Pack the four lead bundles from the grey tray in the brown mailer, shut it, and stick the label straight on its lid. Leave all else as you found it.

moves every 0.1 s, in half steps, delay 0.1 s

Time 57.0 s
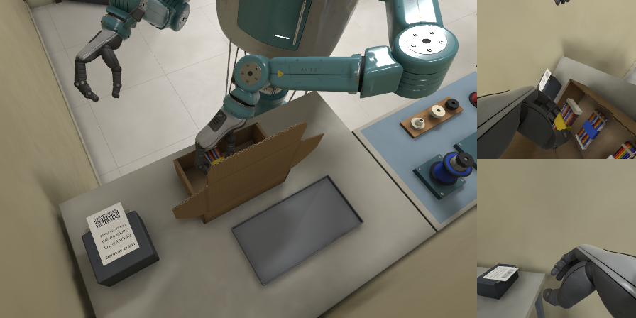C562 R437644361520567429408488462028t515525624i521568625m504569625e462663459 L503660328517594470587500549030t515474624i520430625m504429625e585593344

L504538495e496516499
L505560494e494528501
L505570494e496538502
L505564496e498538503
L505550496499500502500e496530502
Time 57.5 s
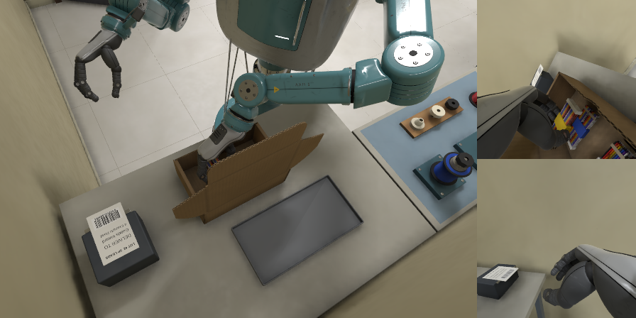C562 R437644361520567429408488462028t515525624i521568625m504569625e462663459 L504672327518594471587499550030t515474624i520430625m504429625e584599344

L501538498
L501530498500500500500t502481495i500513497m500506498
L500516500t501494499i500504500m500502500
Lt500501500i500499500m500499500
L500500500t500501500i500499500m500499500
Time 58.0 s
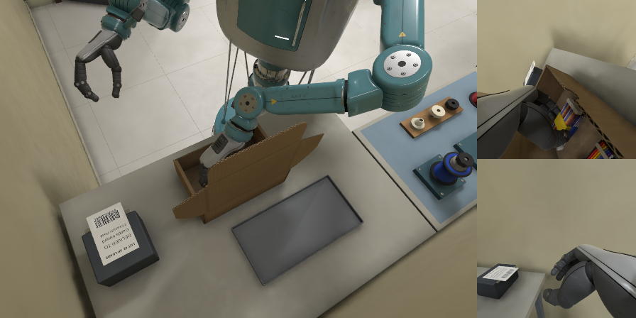C562 R437644361520567429408488462028t515525624i521568625m504569625e462664459 L504680326517594470587500550032t516475624i521429625m504429625e584604344

Lt500501500i500498500m500498500
Lt500502500i500498500m500498500
Lt500507500i500494500m500494500
Lm500495500
Li500497500m500497500
hold
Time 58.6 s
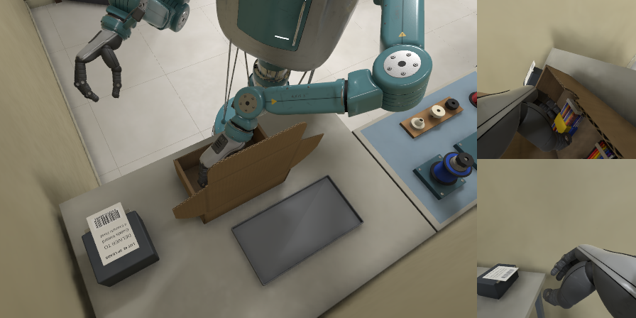C562 R437644361520567429408488462028t515525624i521568625m504569625e462664459 L504680326517594470587500550044t515482624i521423625m504423625e584605344

hold
hold
L500490500
L500478500
L500460500
L500446500
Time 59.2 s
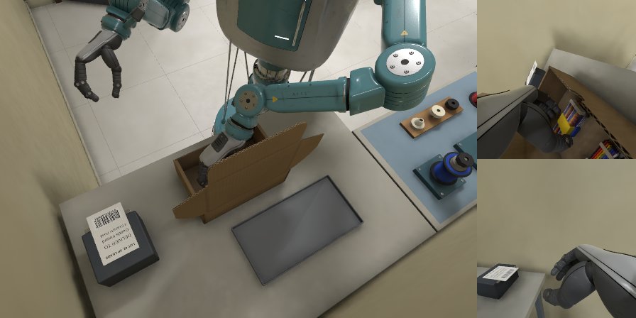C562 R437644361520567429408488462028t515525624i521568625m504569625e462664459 L504677326517594470587500550046t515484624i521422625m504422625e584603344

L500430500
L498422503500500503500t500496500i501503500m500503500e510452497
L489418512503496512500t500494500i501505500m500505500e514456498
L482422521506494522500m500505500e518470499
L481422526509490529500t500496500i500505500m500505500e524480498
